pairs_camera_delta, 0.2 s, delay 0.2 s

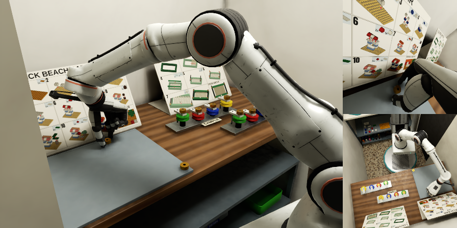R -236 87 971, 1 91 41, 24 -40 88, 22, tips 21 36 176, 22 97 178, 9 62 105, -14 57 94, -30 56 84. Base. Camera 1330, -1 -91 -41

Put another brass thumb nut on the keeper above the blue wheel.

position x=+0 y=+1 z=+0 grip=-6 thumb thumb_x=+0 thumb_y=+5 thumb_z=+0 index index_x=-1 index_y=-3 index_z=+0 middle middle_x=+0 middle_y=+0 middle_z=-1 ring ring_x=+0 ring_y=+0 ring_z=+0 little little_x=+0 little_y=+0 little_z=+0 | base forward=+0 left=+0 turn_left=+0.0
